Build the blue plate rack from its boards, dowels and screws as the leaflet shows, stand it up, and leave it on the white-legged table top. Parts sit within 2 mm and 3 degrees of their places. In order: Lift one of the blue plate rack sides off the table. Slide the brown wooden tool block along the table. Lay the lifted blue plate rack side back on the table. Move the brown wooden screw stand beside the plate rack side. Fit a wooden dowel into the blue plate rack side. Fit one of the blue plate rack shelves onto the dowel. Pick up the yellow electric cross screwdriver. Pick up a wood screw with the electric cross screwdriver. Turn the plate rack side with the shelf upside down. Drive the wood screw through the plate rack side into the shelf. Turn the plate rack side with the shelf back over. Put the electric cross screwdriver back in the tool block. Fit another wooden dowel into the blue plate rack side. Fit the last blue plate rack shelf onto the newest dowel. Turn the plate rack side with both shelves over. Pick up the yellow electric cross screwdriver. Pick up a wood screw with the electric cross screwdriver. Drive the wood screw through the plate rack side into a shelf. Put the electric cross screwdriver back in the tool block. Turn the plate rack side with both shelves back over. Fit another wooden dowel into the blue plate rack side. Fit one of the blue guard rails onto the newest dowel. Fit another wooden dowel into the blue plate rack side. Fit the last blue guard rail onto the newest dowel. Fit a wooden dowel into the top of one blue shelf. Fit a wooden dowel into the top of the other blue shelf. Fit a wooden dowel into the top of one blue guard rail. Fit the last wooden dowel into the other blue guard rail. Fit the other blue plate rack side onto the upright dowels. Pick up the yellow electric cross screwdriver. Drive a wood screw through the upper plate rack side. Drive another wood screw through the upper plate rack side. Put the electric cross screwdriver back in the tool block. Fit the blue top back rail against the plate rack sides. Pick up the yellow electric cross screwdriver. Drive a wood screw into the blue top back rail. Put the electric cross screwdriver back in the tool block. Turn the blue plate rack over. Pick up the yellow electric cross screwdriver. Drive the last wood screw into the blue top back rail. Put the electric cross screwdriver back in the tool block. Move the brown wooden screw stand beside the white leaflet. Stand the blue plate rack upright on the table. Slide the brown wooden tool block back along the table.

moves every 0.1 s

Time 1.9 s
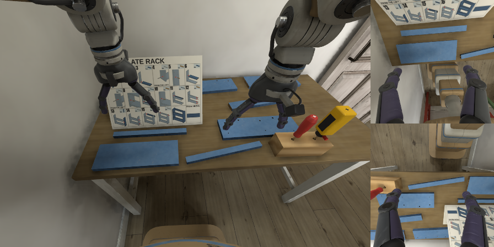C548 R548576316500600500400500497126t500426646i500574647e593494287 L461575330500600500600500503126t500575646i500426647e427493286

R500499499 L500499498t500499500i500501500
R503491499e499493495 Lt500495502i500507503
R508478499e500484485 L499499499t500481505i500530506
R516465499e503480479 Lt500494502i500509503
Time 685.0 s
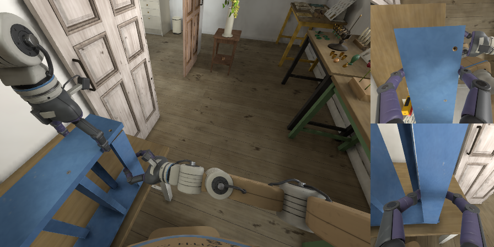C548 R455622312413536535537499593042t500472645i500532645e571601273 L438579306500600500595500468103t500559647i500440647e396492274

R499499502500487500500
R499499502500489500500
R498499500500499500500
R497499499500510500500
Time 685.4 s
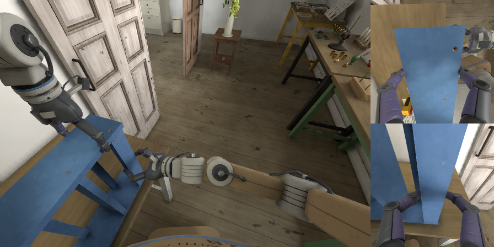C548 R454622312411536528530499595042t500472645i500531645e572598278 L438579306500600500595500468103t500559647i500440647e396492274

R497499498500514500500
R498499498500511501500
R499499500500501501500
R499499501501491500500
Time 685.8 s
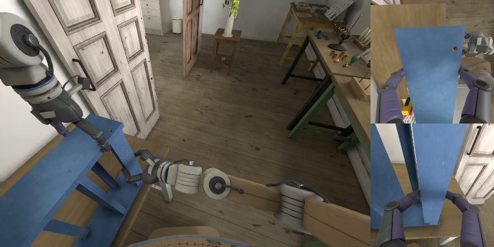C548 R453622312413535535537499593042t500472645i500531645e569601273 L438579306500600500595500468103t500559647i500440647e396492274

R500499502500488500500
R501499501500490500500
R501499500500498500500
R500499499500506500500e498503495
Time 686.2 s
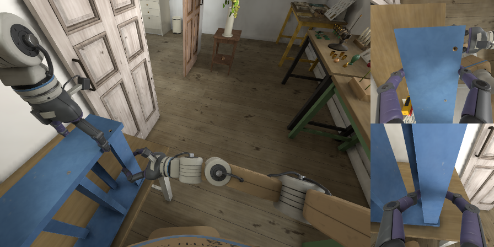C548 R453622312411535528530500595042t500472645i500531645e570598277 L438579306500600500595500468103t500559646i500440647e396492274

R500499498500509500500
R500499498500507500500
R501499498500503500500
R502499499500498500500
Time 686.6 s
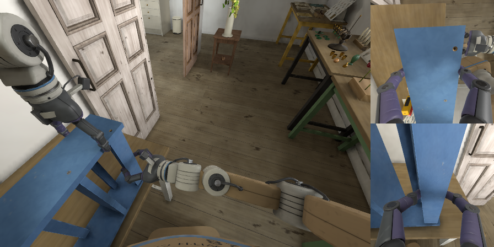C548 R453622312413536534536500593042t500472645i500531645e569600274 L438579306500600500595500468103t500559646i500440647e396492274

R502499500500496500500
R501499500500496500500
hold
hold
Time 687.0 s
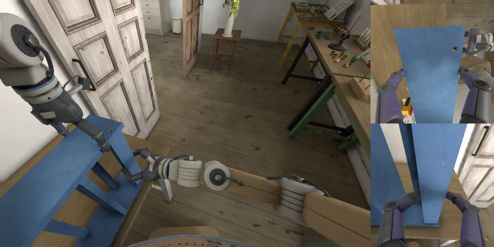C548 R453622312412536530532500595042t500472645i500531645e570599276 L438579306500600500595500468103t500559647i500440647e396492274

R502499500501497500500 L501502499
R502499500500494500500 L500502499
R502499500500494500500
R501499500500495500500
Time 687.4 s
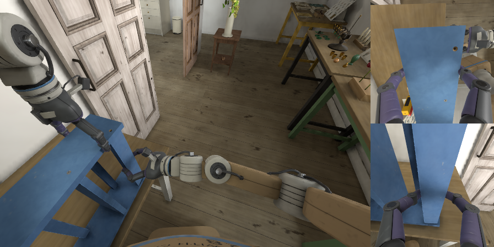C548 R453622312410536525526499596042t500472645i500531645e570597278 L438579306500600500595500468103t500559646i500440647e396492274

R501498499500502500500
R500498498500509500500
R500498497500511500500
R500499497500509500500
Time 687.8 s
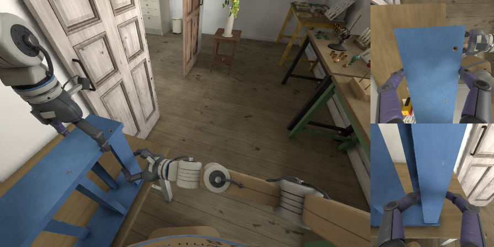C548 R453622312413536534536500593042t500472645i500531645e569600275 L438579306500600500595500468103t500559646i500440647e396492274

R501499499500500500500
R501498500500492500500
R502499502500490500500
R502499501500491500500
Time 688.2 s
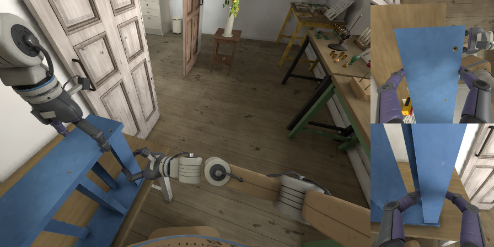C548 R453622312410536525527500596042t500472645i500531645e570598277 L438579306500600500595500468103t500559646i500440647e396493274

R502498500500498500500e501496507
R501498499500505500500
R501498498500507500500
R500499498500506500500
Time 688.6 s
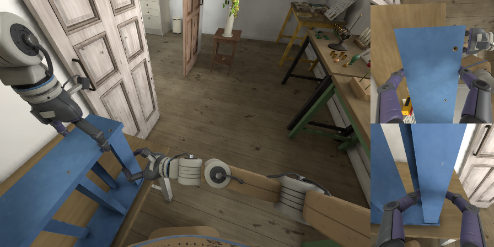C548 R453621312412536530532500595042t500472645i500531645e570599277 L438579306500600500595500468103t500559646i500440647e396492274

R500499498500502500500
R501499499500498500500
R501499499500497500500
R501499499500498500500
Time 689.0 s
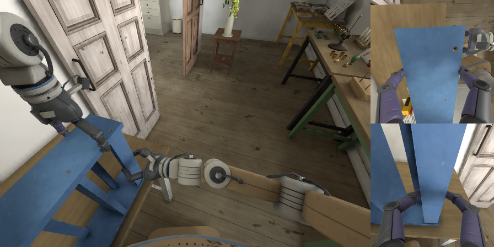C548 R453622312411536529531500595042t500472645i500531645e570599277 L438579306500600500595500468103t500559646i500440647e396492274

hold
R501499499500499500500
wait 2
L500501499
L500499499
hold
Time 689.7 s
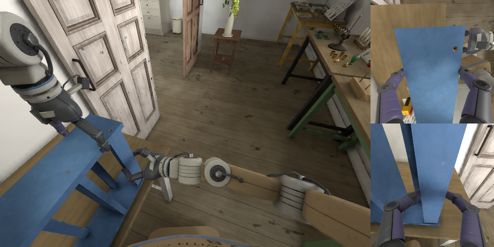C548 R453621312411536528530500595042t500472645i500531645e570598277 L438579306500600500595500468103t500559646i500440647e396492274

hold
Rt500520494i500470490 Lt500477501i500537499
Rt500499500i500499500 Lt500501500i500500501
Rt500498500i500502500 Lt500502500i500498500
Rt500497500i500503500 Lt500503500i500496500
Rt500489500i500510500 Lt500510500i500490500
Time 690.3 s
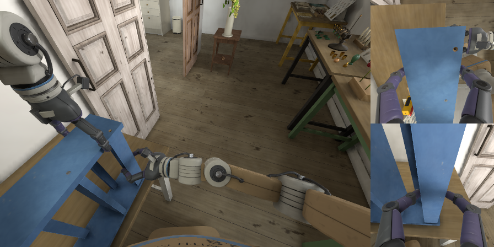C548 R453622312411537528530500595048t500469645i500534645e570598277 L438579306500600500595500468108t500563646i500438647e396492273

Rt500486500i500512501 Lt500511500i500488500
Rt500490500i500507501 Lt500509499i500493499
Lt500503500
R501498499
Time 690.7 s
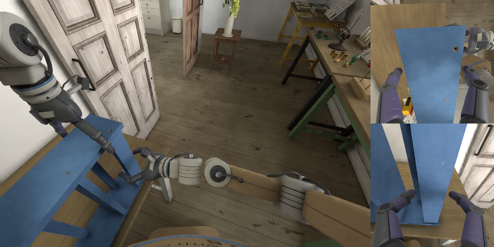C548 R453622312411537528530500595070t500456646i500543646e570598277 L438579305500600500595500468126t500575646i500427646e396492273

Lt500499500
Lt500499500
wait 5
L502498498
hold
hold
L501499499
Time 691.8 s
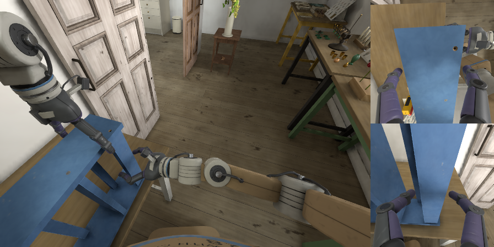C548 R453622312411537528530500595070t500456646i500543646e570598277 L438579305500600500595500468126t500574646i500427646e396492273

R503498498 L501497499
R512494496 L501489499
R521490493 L502480499
R526489491 L502476498
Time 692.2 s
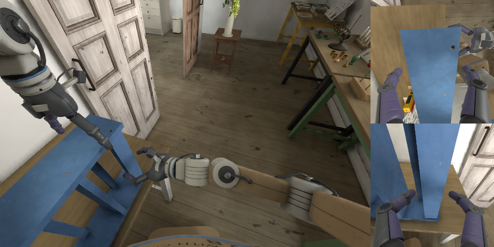C548 R457620310411537528530500595070t500456646i500543646e575599276 L438575305500600500595500468126t500574646i500427646e396491271

R525489491 L502477498e506488491
R516493494 L501485499
hold
hold
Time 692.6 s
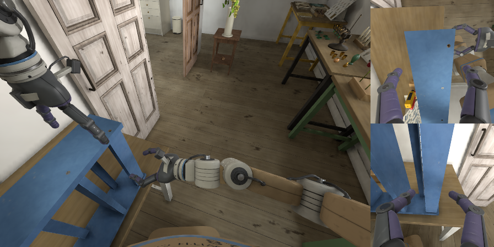C548 R464617308411537528530500595070t500456646i500543646e581599275 L438569305500600500595500468126t500574646i500427646e397487269

hold
hold
hold
R526491500e524493503 Lt500488500i500513500
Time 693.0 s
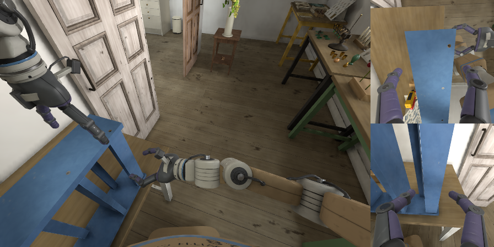C548 R465617308411536528530500596070t500456646i500543646e581599275 L438569305500600500595500468126t500573646i500428646e397487269

R550484501e548487501
R560481502e556482498 Lt500489500i500512500
R554483501e550480496 Lt500493500i500512500
R533489500 Lt500495500i500512500
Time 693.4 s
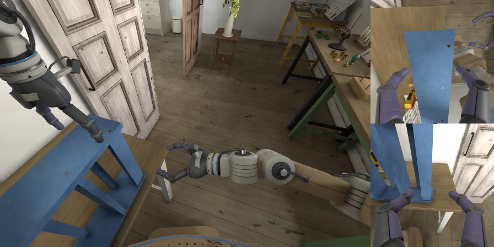C548 R488610309411537528530500595070t500456646i500543646e602592274 L438569305500600500595500468096t500558647i500446647e397487269

Lt500495500i500512500
Lt500494500i500512500
Lt500493500i500505500
Lt500492500i500505500
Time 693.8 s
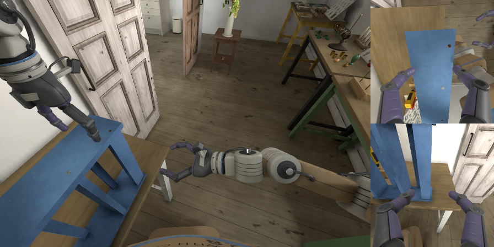C548 R489610309411536528530500595070t500456646i500543646e605591274 L438569305500600500595500468077t500550646i500457647e397487269

Lt500491500i500503500
Lt500491500
Lt500493499i500517498
R501498499 Lt500500499i500501500
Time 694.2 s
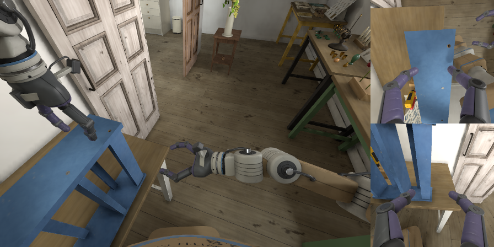C548 R489610309411536528530500595070t500456646i500543646e605591274 L438569305500600500595500468057t500540646i500467646e397487269

R501496499 L500496499t500499500e500501504
R500491499e497498494 L500490499t500500501e498499508
R500484499e495494490 L500484498t500499500e497495510
R500478499e495488492 L500478498e497490509
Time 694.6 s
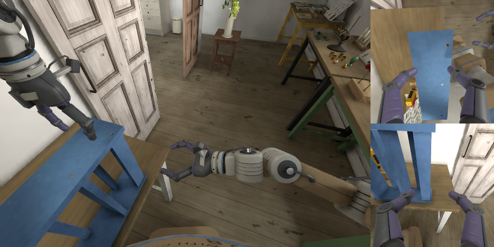C548 R489609310411536528530500595070t500456646i500543646e604594271 L438569305500600500595500468063t500540646i500461647e396491271

R500473498e495485495 L501474498e499487508
R500472498e496483497 L501473499e500486507
R500476499e497483497 L501476499e500485507
R500479499e497483497 L500479499e500485506
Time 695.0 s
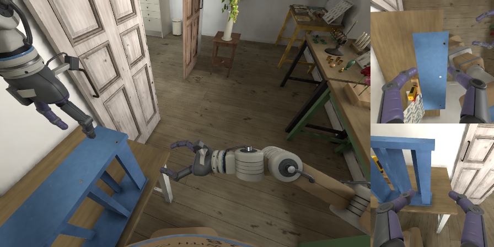C548 R489608310411536528530500595070t500456646i500543646e602595270 L438567306500600500595500468063t500540646i500460647e395493273

R500479499e497483497 L500479499e500485506
R500477499e497483497 L500477498e501484505
R501477499e497482497 L501477498e502481503
R501478498e498482497 L501478498e502480502
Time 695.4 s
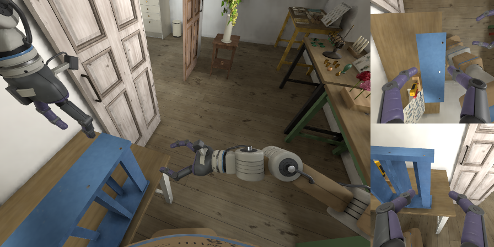C548 R489608310411536528530500595070t500456646i500543646e601598268 L438567306500600500595500468063t500540646i500460647e394496275

R500478499e497482497 L501479498e502480502
R500478499e496482497 L501479499e501480502
R500479499e496483496 L500479499e501480502
R500482499e496484494 L500481498e501481502
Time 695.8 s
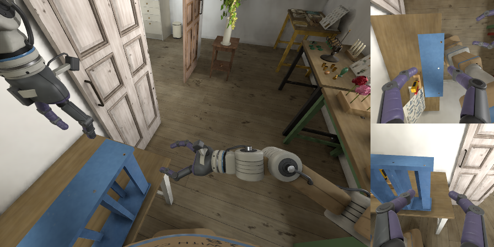C548 R489608310411536528530500595070t500456646i500543646e599599266 L438568306500600500595500468063t500540646i500460647e394496275

R500487499e496488493 L500487498e500485503
Re497495495
L500498499
hold
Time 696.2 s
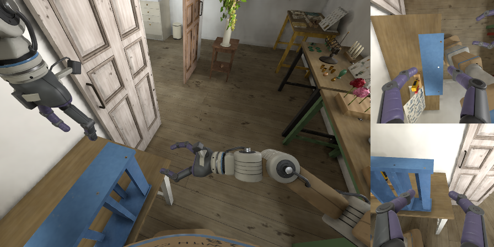C548 R489610310411536528530500595070t500456646i500543646e598600264 L438569306500600500595500468063t500540646i500460647e394496276

hold
R501498498 L501498498
R501498498
B496497509
B490492525
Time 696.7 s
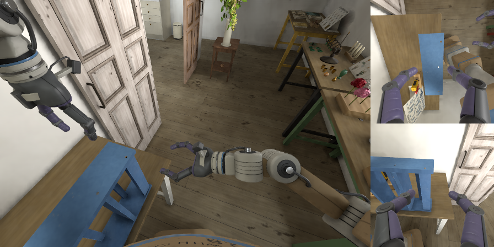C548 R489610309411537528530500595070t500456646i500543646e598600263 L438569306500600500595500468063t500540646i500460647e394496275

B484488542
B479484555
B476481561
B474480565
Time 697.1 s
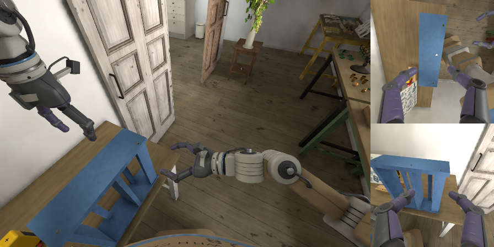C548 R489610309411537528530500595070t500456646i500543646e599600264 L438569305500600500595500468063t500540646i500460647e394496275

B476481561
B479484553
B485489539
B492494521
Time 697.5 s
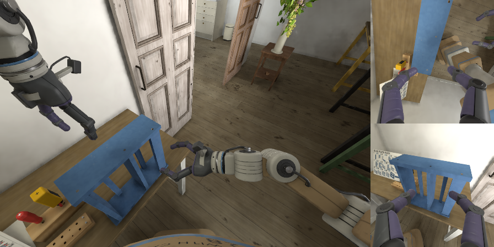C548 R489610310411536528530500595070t500456646i500543646e597600266 L438569306500600500595500468063t500540646i500460647e393496277

hold
hold
hold
hold
